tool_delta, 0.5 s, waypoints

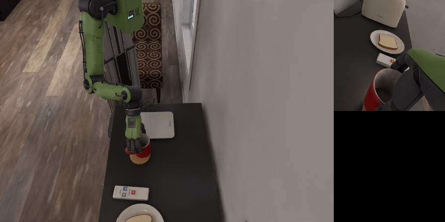R -107 846 502, 19 98 -4, -18 0 -98, 70, tips 16 6 125, 21 90 125, 4 92 125, -13 87 122. Camera 975, 0 78 62, 100 0 0

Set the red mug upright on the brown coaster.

R477500511499499505485t502547489i499471497m500483498r501493500
